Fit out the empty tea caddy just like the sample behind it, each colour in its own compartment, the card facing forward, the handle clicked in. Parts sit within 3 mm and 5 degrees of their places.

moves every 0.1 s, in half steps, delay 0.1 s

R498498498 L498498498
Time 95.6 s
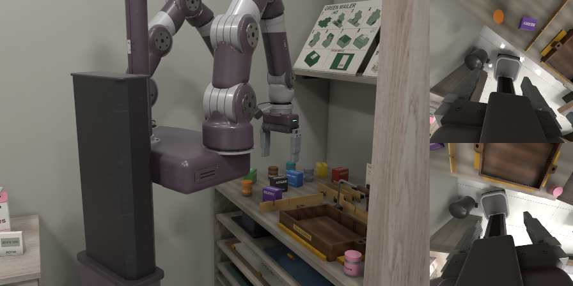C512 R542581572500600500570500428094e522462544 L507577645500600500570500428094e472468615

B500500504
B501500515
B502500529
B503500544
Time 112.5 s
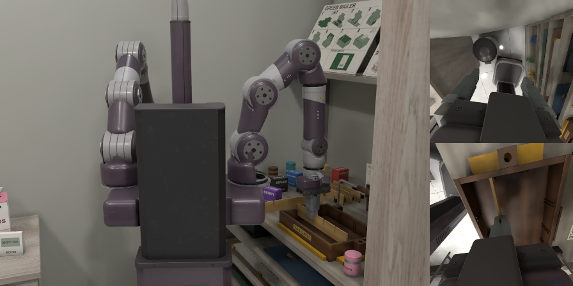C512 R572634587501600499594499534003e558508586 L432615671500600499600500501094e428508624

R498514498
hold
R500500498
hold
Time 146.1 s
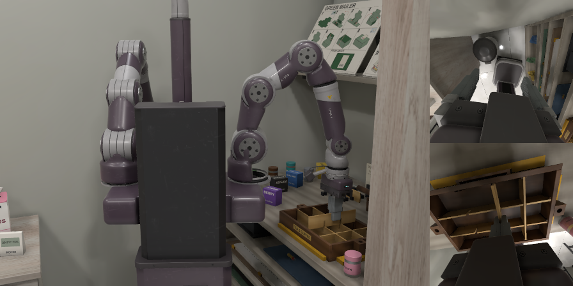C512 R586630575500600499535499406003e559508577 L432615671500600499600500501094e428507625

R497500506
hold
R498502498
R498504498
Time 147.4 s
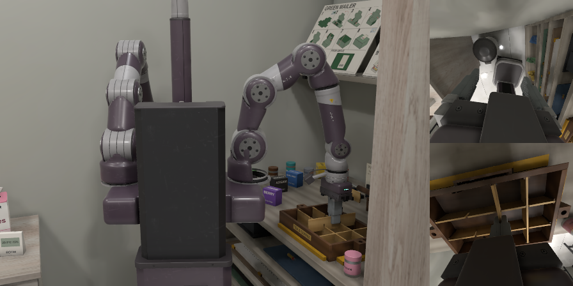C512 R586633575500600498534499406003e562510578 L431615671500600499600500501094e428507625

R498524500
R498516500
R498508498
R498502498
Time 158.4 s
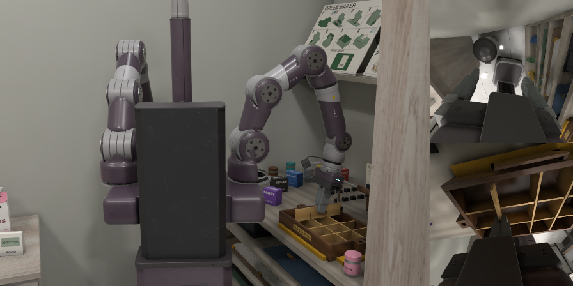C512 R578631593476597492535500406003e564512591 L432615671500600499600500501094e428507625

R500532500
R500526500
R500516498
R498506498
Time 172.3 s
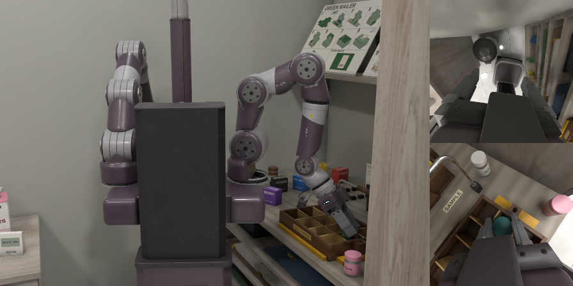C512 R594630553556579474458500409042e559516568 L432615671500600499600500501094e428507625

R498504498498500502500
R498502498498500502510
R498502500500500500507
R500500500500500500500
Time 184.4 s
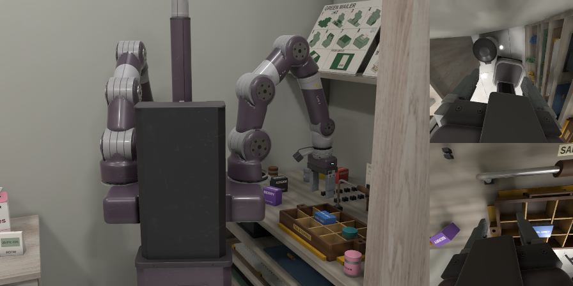C512 R586623620507600506547502412065e552506600 L432615671500600499600500501094e428507625

R515502625509486493500
R515504625509486493500
R515504625507486493500
R515502625507486493500
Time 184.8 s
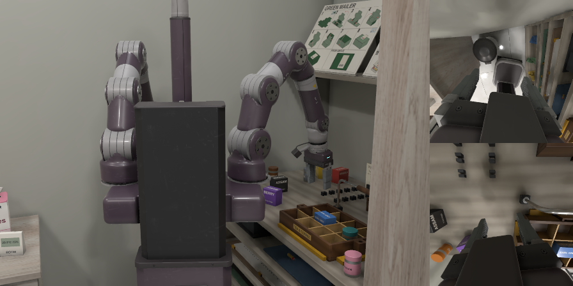C512 R589624646510599511555504417065e554511613 L432615671500600499600500501094e428507625

R515502627509486491500
R515502625509486491500
R515502625507486491500
R515502625507486491500
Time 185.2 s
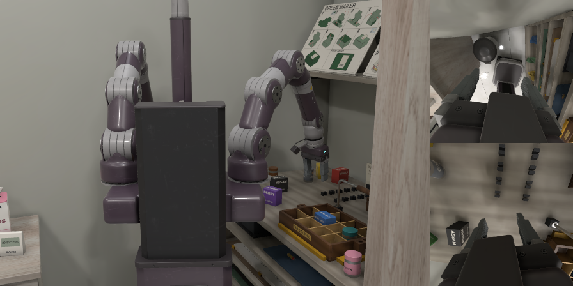C512 R592624669514598516562504422065e554517623 L432615671500600499600500501094e428507624

R515502625507486491500
R515502625507486491500
R515502625507486491500
R515502623507486489500
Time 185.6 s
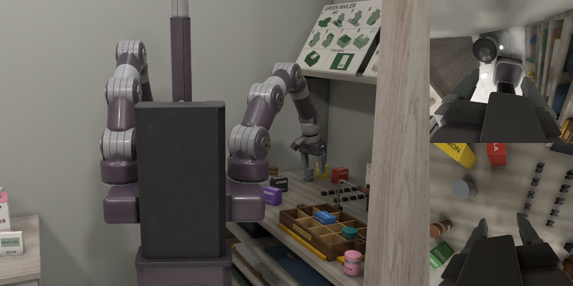C512 R595625694517596520570503428065e555528635 L432615671500600499600500501094e428507624

R514502617507488489500
R510502591505490492500
R507502562
R503500530504496498500
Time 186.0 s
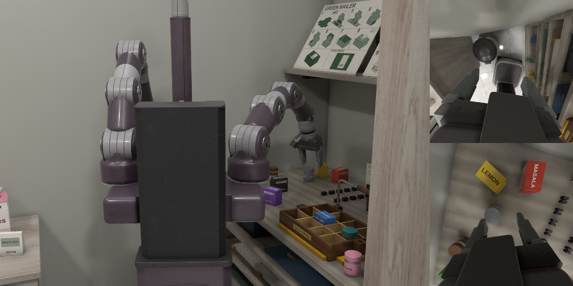C512 R598626718521595525575500434065e556545646 L432616671500600499600500501094e428507624

R501498510
hold
hold
R492506499
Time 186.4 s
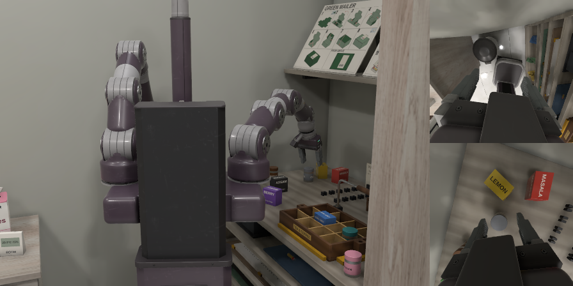C512 R599626722521594526576501436065e556550648 L432615671500600499600500501094e428507624

R488516501500500498500
R486526501
R488530501
R490526499
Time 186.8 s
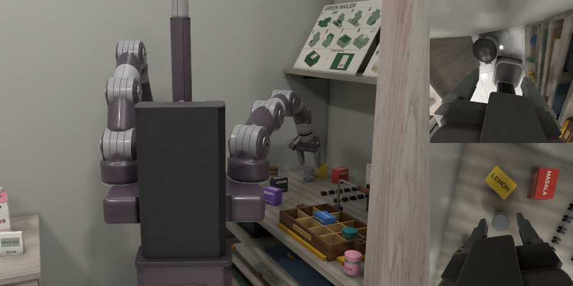C512 R597629722522594526576500435065e555551649 L432615671500600499600500501094e428507624

R496514498
R498504498
hold
hold
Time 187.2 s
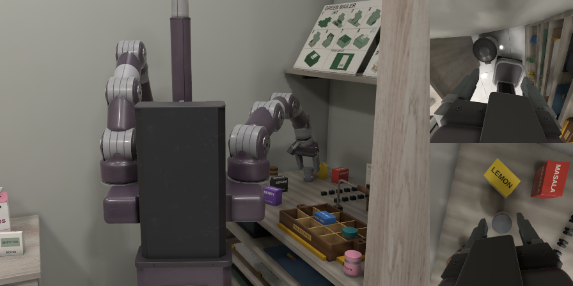C512 R597633722522594526576500436065e555553649 L432615671500600499600500501094e428507624

R498498496500500500474
hold
hold
R498496498500500500497
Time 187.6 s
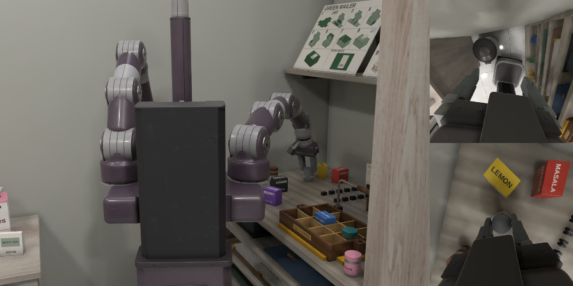C512 R597633722522594526576500436041e555553649 L432615671500600499600500501094e428507624

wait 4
R498480498
R498458496
R497434488
R496422472502498498500
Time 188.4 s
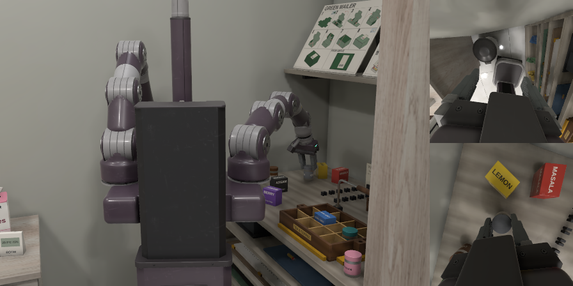C512 R597630722522594526576500436041e554551649 L432615671500600499600500501094e428507624

R493430438500496500500
R490450407500496500500
R488466383500496500500
R485474373498494500500
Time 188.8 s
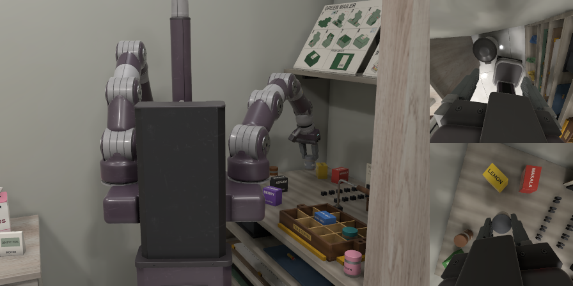C512 R596617712522594527578500437041e553532641 L432615671500600499600500501094e428507624

R485476369498494502500
R485478369498494502500
R487478369498494500500
R487478369498494500500e485440425 Le500502502
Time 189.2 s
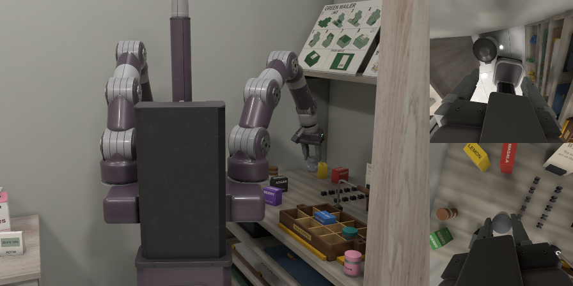C512 R593612686521594529580501440041e550515624 L432615671500600499600500501094e428507624

R485478371498494500500
R485480371498494500500
R487482369498494502500
R491482368498494502500
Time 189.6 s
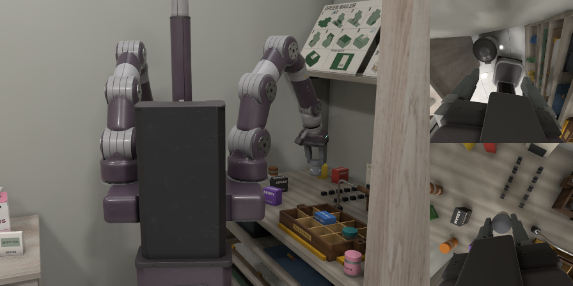C512 R590608659520593530583500444041e546504607 L432615671500600499600500501094e428507625

R501490369498494500500
R509500371498494500500
R517510372
R523514372498496500500e508502457 Le500502500
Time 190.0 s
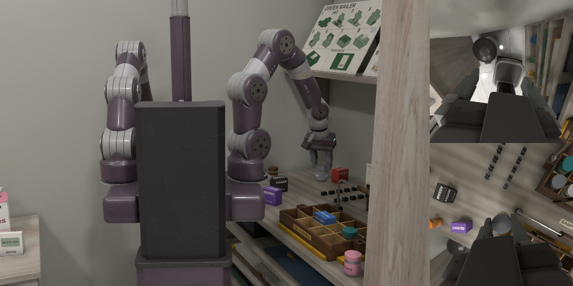C512 R590606633518593531585500448041e540500592 L431615671500600499600500501094e428507625

R525516373498494500500e521502462
R527516373498494500500e527504462
R527514371498494500500e529510459
R525514371498494500500e532510455
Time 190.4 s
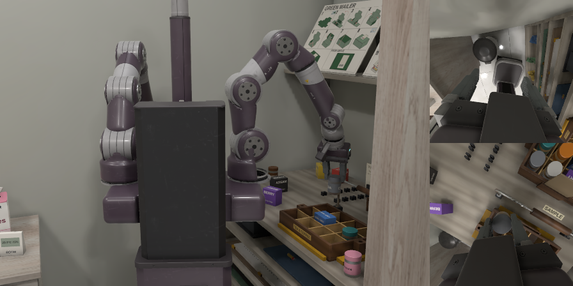C512 R595609607517593531587501451041e543501583 L431616671500600499600500501094e428508624

R525514373
R527514373498496498500
R527514373498494498500
R524514379498494500500
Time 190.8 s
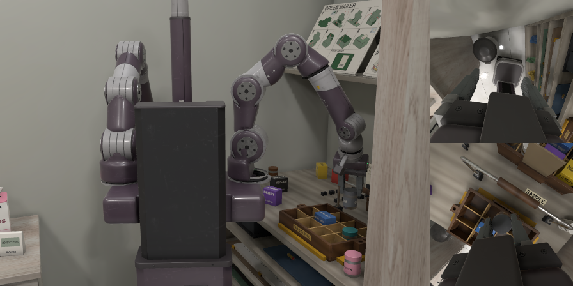C512 R601612581516593532589501455041e549504573 L432615671500600499600500501094e428508624

R518512404498496500500
R512508433
R507504465 L498500500
R501500488
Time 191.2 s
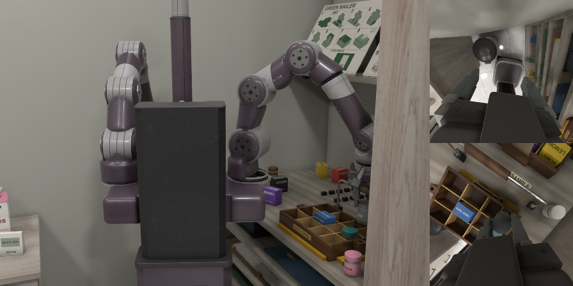C512 R605614561515593533591501458041e555508563 L432615671500600499600500501094e428508624

hold
hold
hold
hold
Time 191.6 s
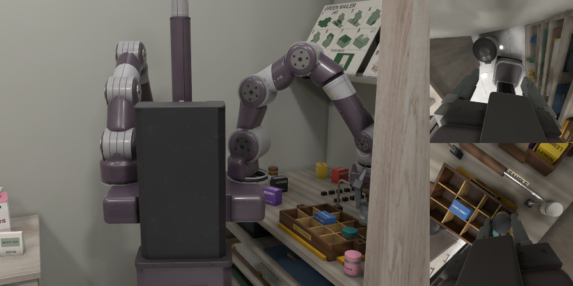C512 R605615560515594532591500458041e556509562 L432615671500600499600500501094e428508624

hold
R500498500
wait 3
R496510498500498498500
R496526498
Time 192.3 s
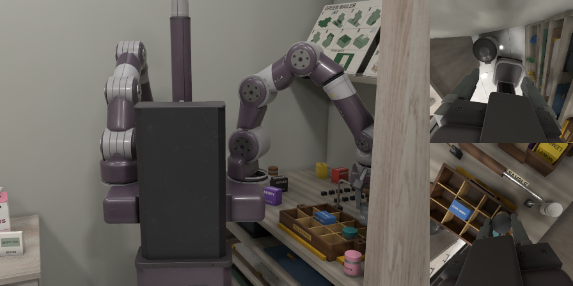C512 R605615560515594532591500458041e556509562 L432615671500600499600500501094e428508624

R496546498502500498500
R496558498
R496560498500500498500
R498552498
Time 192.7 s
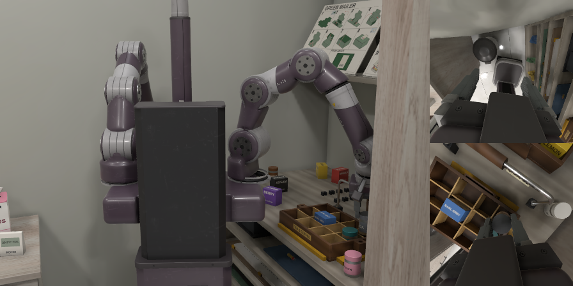C512 R605625560516593533591499458041e561516559 L432615671500600499600500501094e428508624

R498532498
R498514500500500500507
R498504500
hold
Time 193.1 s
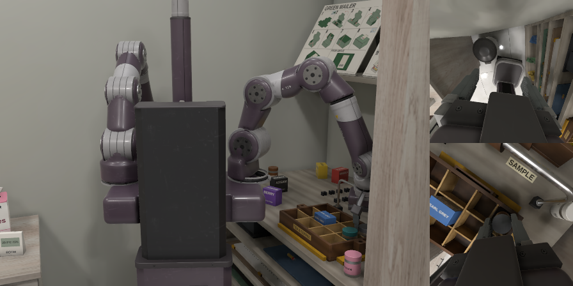C512 R605631559516593532591499458048e563519557 L432615671500600499600500501094e428508624

hold
hold
hold
R498480500
R496460502
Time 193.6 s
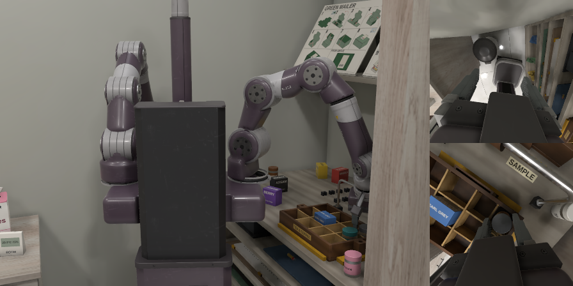C512 R605632560516593532591499458048e563519557 L432615671500600499600500501094e428508624

R488444521
R476442546498500500500
R465454577
R453472602498500502516
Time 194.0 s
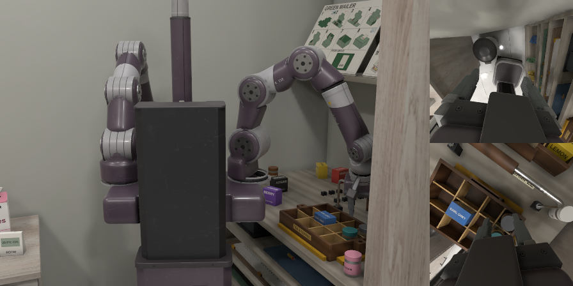C512 R601620568516594531591498458048e555509566 L432615671500600500600500501094e428508624

R448484617496500502500
R446486619496500502500
R444486617498498502500
R444486617498498502500e472472551 Le500502500
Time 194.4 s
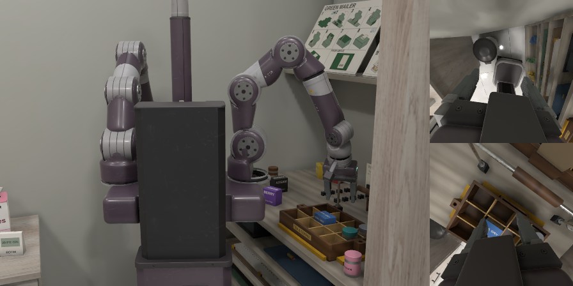C512 R592617590515595528591498458064e547505576 L432615671500600499600500501094e428508624

R446486617498500502500
R446486617498500504500
R446486617498498504500
R446486617498498502500
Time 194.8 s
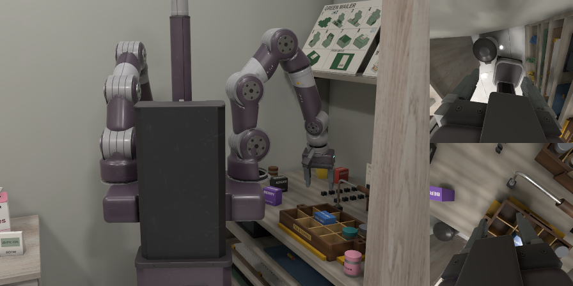C512 R580615618513596525591498458064e541498589 L432616671500600499600500501094e428508624

R448488619e487492555 Le500502500
R448490619500500502500
R448496621498500504500e490508565
R448506621e491512539 Le501496506
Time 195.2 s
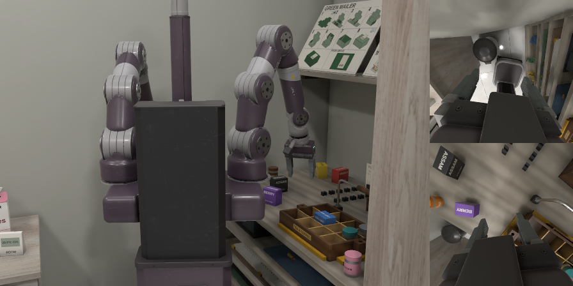C512 R570614639513596523591498458064e540497599 L431616671500600499600500501094e428508624

R448510621498498502500e487526575 Le501496506
R444514621498498502500
R444520621498500502500
R444522621
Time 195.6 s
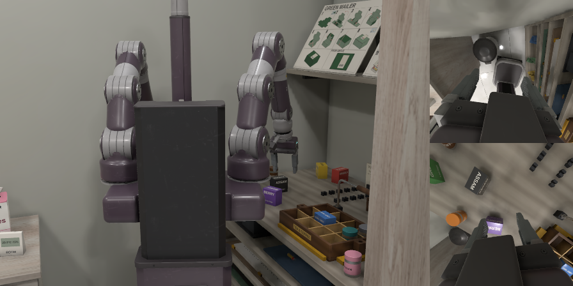C512 R560617664511597520591498459064e537502615 L431616671500600499600500501094e428507624

R444520619500500502500
R446520617498498504500
R446520619498498504500
R446520619498500502500
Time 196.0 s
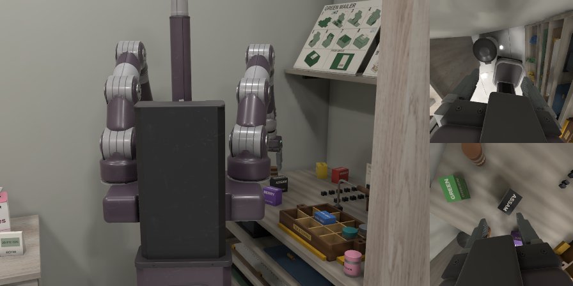C512 R549621688509598518591499459064e533511631 L431616671500600499600500501094e428507624

R446520619498500502500
R450520613
R459516588500500502500
R471510559
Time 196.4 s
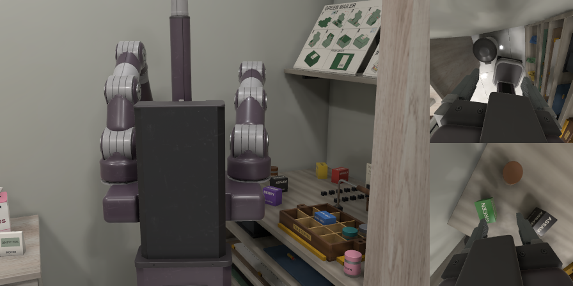C512 R538625712508598515591499459064e528526646 L431616671500600499600500501094e428507624

R484504529
R495500510
hold
hold
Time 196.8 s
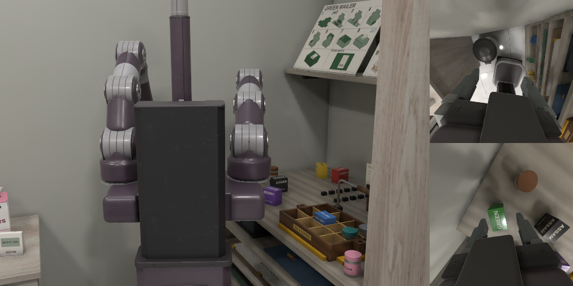C512 R536626718508598515591499458064e526532650 L431615671500600499600500501094e428507624

R494508501500498500500 Le500510496
R490518501500498502500
R488528501500498502500
R488530501
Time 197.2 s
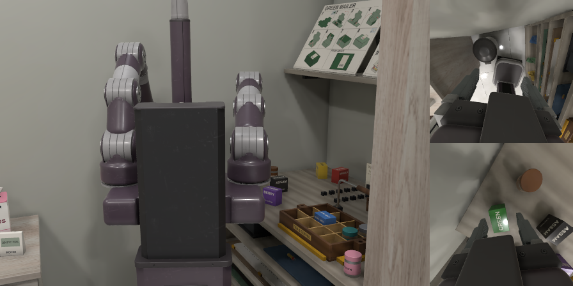C512 R534629718507599516591500459064e526535650 L431616671500600499600500501094e428509623

R492528499
R496516498
hold
hold
